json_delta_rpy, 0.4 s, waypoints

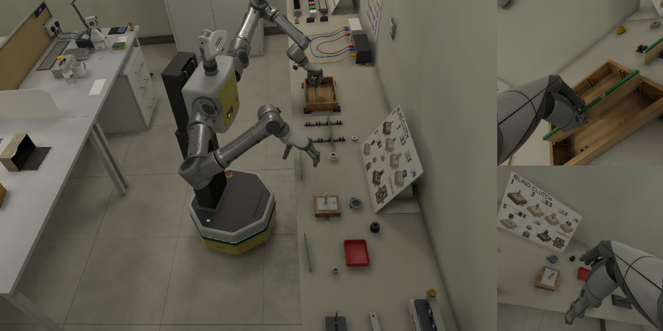R 560 -380 341, 0 0 -100, 100 0 0, 104, tips 9 -10 133, 25 112 135, 7 113 135, -11 113 131. L 455 463 74, 3 -4 -100, -98 -18 -3, 0, tips 17 -41 134, 26 -59 135, 7 -57 134, -11 -46 60. Base. Camera 809 -1428 1445, -28 63 -72, 95 30 -11

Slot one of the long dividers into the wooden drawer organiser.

{"right": {"position": {"x": 0.1, "y": 0.3, "z": 0.0}}, "left": {"position": {"x": 0.4, "y": 0.9, "z": -15.9}, "rotation": {"roll": -0.4, "pitch": 0.1, "yaw": 0.1}, "thumb": {"thumb_x": -3.0, "thumb_y": -10.8, "thumb_z": -3.1}, "index": {"index_x": -1.0, "index_y": 6.0, "index_z": -1.9}, "middle": {"middle_x": 0.0, "middle_y": 5.1, "middle_z": -2.0}, "ring": {"ring_x": 0.1, "ring_y": 0.9, "ring_z": 0.6}}, "base": {"forward": 0.0, "left": -0.4, "turn_left": 0.0}}
